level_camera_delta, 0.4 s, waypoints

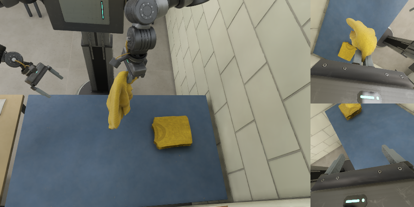R -373 986 565, 73 64 -24, -31 0 -95, 110. L -1 692 456, -15 99 -8, -41 1 91, 6. Base. Camera 2075, 13 88 45, 99 -15 0

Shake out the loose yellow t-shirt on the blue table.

R500500501500500500500 L499500500500500500501 B500500500
